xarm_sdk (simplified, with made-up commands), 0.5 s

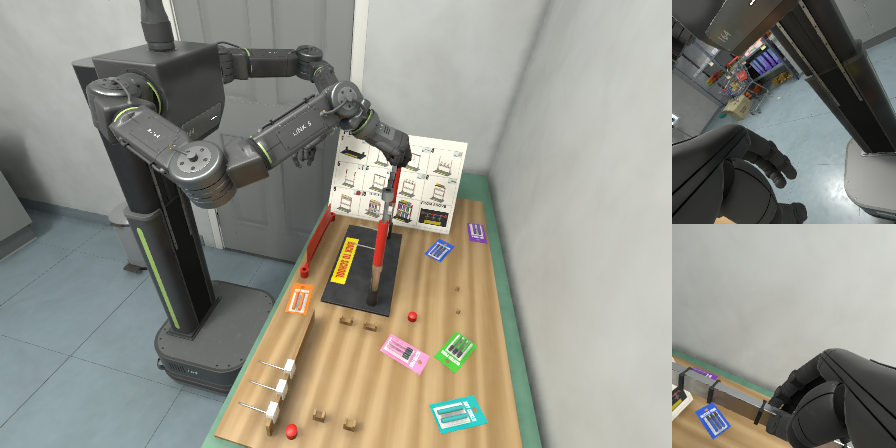R 669 -79 354, 17 36 -92, 98 -10 14, 2, tips 12 32 104, 19 47 105, 5 47 106, -9 36 47, -18 35 43. L 382 113 212, -6 -6 -100, 73 68 -9, 21, tips 12 -23 105, 20 -57 106, 5 -57 105, -8 -34 55, -18 -33 50. Base. Camera 688 -805 706, -16 78 -60, 97 24 4
right.set_servo_cartesian([669.3, -78.8, 354.1, 171.2, -22.0, 87.6])
right.set_gripper_position(26)
right.move_thumb(12.3, 31.9, 104.2)
right.move_index(19.4, 46.9, 105.3)
right.move_middle(5.2, 47.1, 106.1)
right.move_ring(-8.6, 36.0, 47.1)
right.move_little(-18.1, 34.7, 43.0)
left.set_servo_cartesian([381.6, 113.3, 211.6, -174.9, 0.3, 133.1])
left.set_gripper_position(226)
left.move_thumb(12.2, -22.6, 104.7)
left.move_index(19.7, -56.5, 105.9)
left.move_middle(5.2, -56.7, 105.3)
left.move_ring(-8.5, -33.7, 55.5)
left.move_little(-18.1, -32.6, 49.9)
base.move(0.0, 0.0, 0.0)

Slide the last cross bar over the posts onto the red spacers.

right.set_servo_cartesian([669.2, -78.8, 342.8, 171.1, -22.1, 88.1])
right.set_gripper_position(0)
right.move_thumb(16.1, 54.1, 94.1)
right.move_index(17.3, 35.6, 100.5)
right.move_middle(4.4, 35.4, 100.3)
right.move_ring(-8.9, 35.4, 46.8)
right.move_little(-17.8, 34.7, 42.9)
left.set_servo_cartesian([381.4, 113.4, 211.7, -174.9, 0.2, 133.1])
left.set_gripper_position(223)
left.move_thumb(12.3, -22.5, 104.7)
left.move_index(19.6, -56.6, 105.9)
left.move_middle(5.3, -56.1, 105.3)
left.move_ring(-8.5, -33.7, 55.1)
left.move_little(-17.7, -32.7, 49.4)
base.move(0.0, 0.1, 0.0)
